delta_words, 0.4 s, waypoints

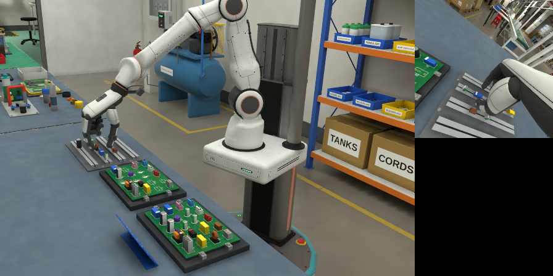R -366 549 1402, -1 100 -2, -88 -2 -48, 22, tips 22 36 176, 22 97 178, 9 62 105, -14 57 94, -31 56 84. Base. Camera 605, 1 35 94, 100 -3 0

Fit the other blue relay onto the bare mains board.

R down 16 tipaway 0 close 10t500505500i500491500m500500500r500500499l500500500 B500500500
